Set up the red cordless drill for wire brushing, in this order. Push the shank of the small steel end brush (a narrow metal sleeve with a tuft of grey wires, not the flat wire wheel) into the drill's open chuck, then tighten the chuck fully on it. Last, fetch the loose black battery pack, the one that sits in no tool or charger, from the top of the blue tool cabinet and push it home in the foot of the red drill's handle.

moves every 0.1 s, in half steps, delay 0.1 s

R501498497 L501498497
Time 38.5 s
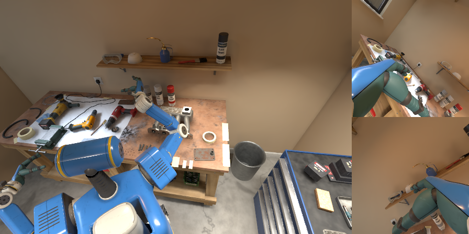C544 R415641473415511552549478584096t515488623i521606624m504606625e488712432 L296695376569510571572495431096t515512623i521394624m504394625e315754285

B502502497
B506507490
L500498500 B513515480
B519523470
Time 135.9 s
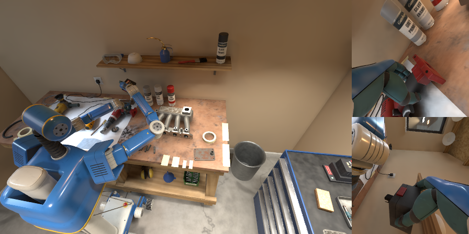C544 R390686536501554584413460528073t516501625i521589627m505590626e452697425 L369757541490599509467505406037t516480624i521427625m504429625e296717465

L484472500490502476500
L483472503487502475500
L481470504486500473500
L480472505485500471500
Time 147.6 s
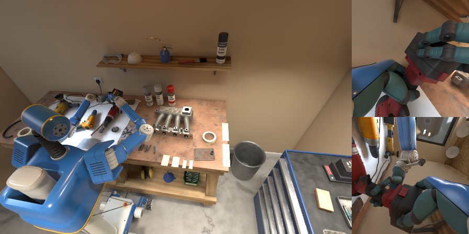C544 R353714545494545589410459515072t514503625i521589626m504590626e431716437 L348737548578556472467500406022t516474624i522435624m504437624e277727461

Rt502557485
hold
hold
Rt500557485m501477495
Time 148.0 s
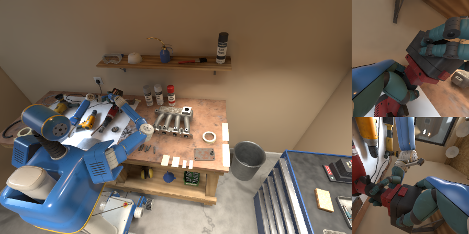C544 R354713544494544589410459514072t514503625i521589626m504590626e431716437 L348737548578556472466500406021t515472623i522435624m504438624e277726461

hold
hold
R507486491t499551489i500469496m501480496
R508480490t498546492i500472497m501481497
R512472488t497542493i500474498m501482497
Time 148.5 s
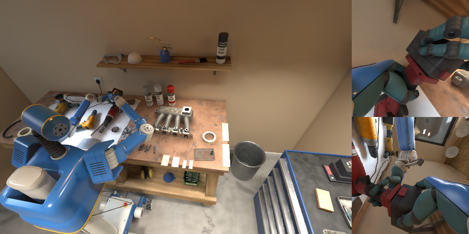C544 R354713544494545589410459515072t513503625i521590626m504591626e432715437 L348737549578556472466500406020t515472623i522435624m504438624e277726461

R514468489t496540494i499476498m500483497
R514464489t496538495i499477499m500484498
R514466489t496536496i499478499
R513468490t496535496i499479499
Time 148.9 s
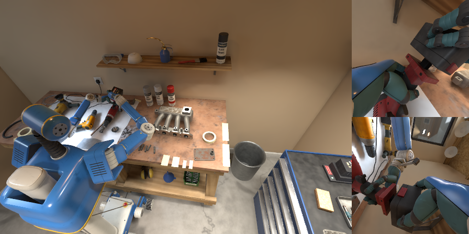C544 R356708543494545589410459515072t511503625i522589626m505591626e434712436 L348737549578556472467500406020t515472623i522435624m504438624e277726461

R513472490i499480499m500485498
R508478490
R505482492t499534497i499481499 Lt503475491i499515496
Ri499482499 Lt502482494i499515497m500503500
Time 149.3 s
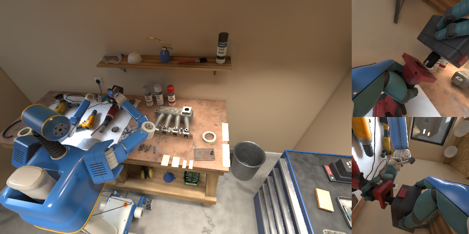C544 R358704542494545589410459515072t507502624i522589626m505591626e436710436 L347737549578556472467500406007t516463620i521438623m504444622e277726461

Rt501534497
R501494495
hold
hold
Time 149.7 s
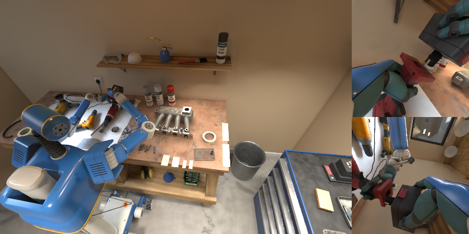C544 R358704543495545589410460515072t507502624i522588626m505591626e436710436 L347737549578556472467499406008t517464621i521437624m504445622e277726461

Rt502534497
Lt501480493i499516495m501502499
R493490497500498500500
R487486501498498501500t503534497
R481484504498496504500
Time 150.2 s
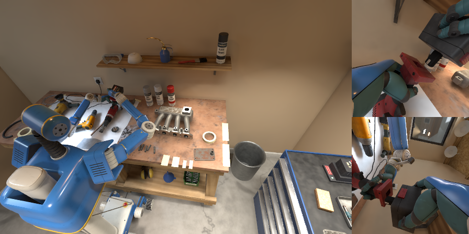C544 R358704543494545589410459515072t508502624i522588626m505591626e435709437 L348737549578556472466499406008t516465622i521438624m505445622e277726461

R477484504498496504500
R479486503498496504500 Lm500502498
R482490501
R488496500
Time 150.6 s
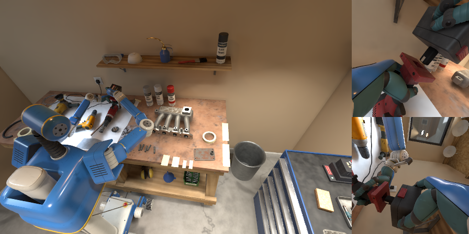C544 R353702545490547588411457513072t510502625i522588626m505591626e432706439 L347737549578556472466499406008t516464622i521438624m505446621e277726461

R493496497500500500500
hold
hold
Lt500481493
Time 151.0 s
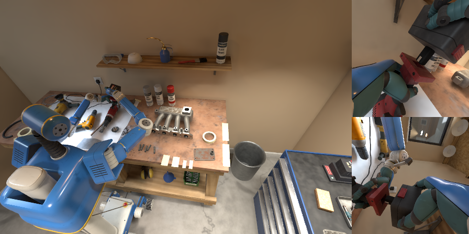C544 R352703545490548587411457513072t510502625i522588626m505591626e432706440 L347737549578556472466499406007t516465622i521438624m505446621e277726461

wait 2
R500496496502500499500
R500500496502500496500
R498502497
R495502496502500499500
R495504496t502534497m499486498
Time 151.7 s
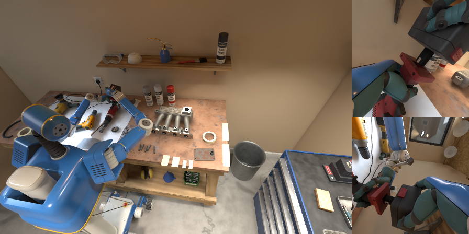C544 R352704546491547588410459513072t510502625i522588626m505591626e431707440 L347737549578556472466499406007t516465622i521438624m505446621e277726461

R495506496
R493508497
R491510496
R491512496 Li499515495m500503498
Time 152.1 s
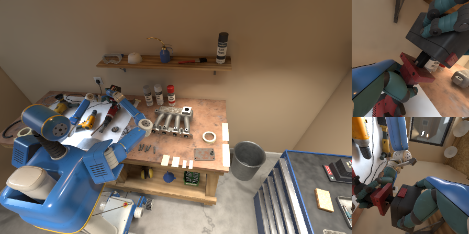C544 R351706546491547588410458513073t510502625i522589626m505591625e430708440 L347737549578556472466499406007t516465622i521438624m505446621e277726461

R493512497
R493512497
R493512497
hold
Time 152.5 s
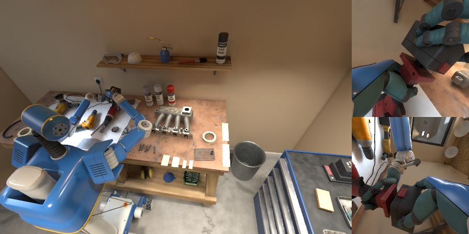C544 R350710546491547588410458513073t510502625i522589626m505591625e429711440 L347737549578556472466499406007t516465622i521439623m505446620e277726461

R497498495
hold
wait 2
R497496495t503550491i498472497m500481497
R497500495t504557487i498467495m500478496
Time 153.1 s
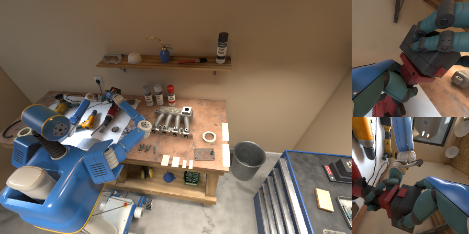C544 R349712547491547588410458513072t510502625i522588626m505590625e429711440 L347737549578556472466499406007t516465622i521439623m505446620e277726461

R497502495t505559485i499465494m500477496 Lt499482493
R497502495i499465494m500476496
R495502496
R496508498
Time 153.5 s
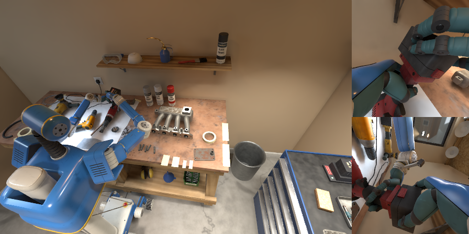C544 R349713547491546588410458513071t509503625i522588626m505591625e428712440 L347737549578556472467499406007t516464621i521439623m505446620e277726461

R496514498
R496520500497500499500
R496524500 Lt500482494i500513496
R494528501
